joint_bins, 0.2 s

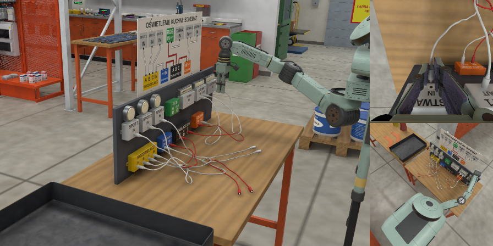R joints 39 108 -78 54 98 -109 18, 848 -115 200, 3 0 -100, 0 100 0, 11. Torso joints 577. Base. Camera 132 1888 729, 40 -86 -32, -90 -43 3

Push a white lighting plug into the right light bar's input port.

128 128 128 128 128 128 128 0 128 128 128 128
